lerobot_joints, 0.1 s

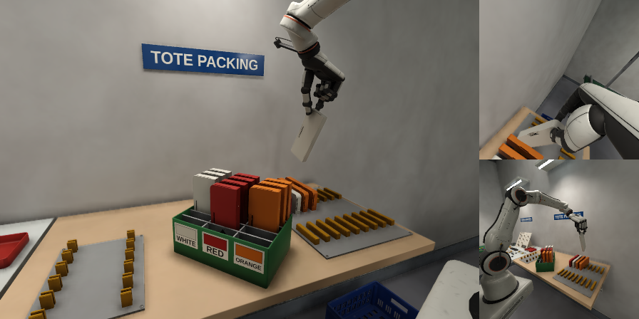R joints 19 21 78 -66 84 75, 636 -351 370, 17 -10 -98, -25 -97 5, 4, tips 21 49 176, 23 84 178, 10 64 89, -14 61 80, -32 59 73. Torso joints 542. Base. Camera 146 399 395, 74 -63 -24, -64 -77 2
{"j1.pos": 19.4, "j2.pos": 21.2, "j3.pos": 78.0, "j4.pos": -65.8, "j5.pos": 83.9, "j6.pos": 74.7, "grip.pos": 3, "thumb_x.pos": 20.5, "thumb_y.pos": 48.8, "thumb_z.pos": 176.1, "index_x.pos": 22.9, "index_y.pos": 84.3, "index_z.pos": 177.8, "middle_x.pos": 9.5, "middle_y.pos": 63.5, "middle_z.pos": 89.3, "ring_x.pos": -14.3, "ring_y.pos": 60.8, "ring_z.pos": 80.0, "little_x.pos": -31.6, "little_y.pos": 59.5, "little_z.pos": 72.8, "t1.pos": 541.7, "forward.pos": 0.0, "left.pos": 0.0, "turn_left.pos": 0.0}

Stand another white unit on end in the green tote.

{"j1.pos": 16.7, "j2.pos": 15.0, "j3.pos": 83.4, "j4.pos": -66.6, "j5.pos": 87.0, "j6.pos": 71.0, "grip.pos": 0, "thumb_x.pos": 23.2, "thumb_y.pos": 73.8, "thumb_z.pos": 167.4, "index_x.pos": 26.8, "index_y.pos": 59.7, "index_z.pos": 167.9, "middle_x.pos": 9.4, "middle_y.pos": 63.5, "middle_z.pos": 89.1, "ring_x.pos": -14.5, "ring_y.pos": 60.4, "ring_z.pos": 79.9, "little_x.pos": -31.1, "little_y.pos": 59.5, "little_z.pos": 72.9, "t1.pos": 541.7, "forward.pos": -0.2, "left.pos": 0.0, "turn_left.pos": 0.0}
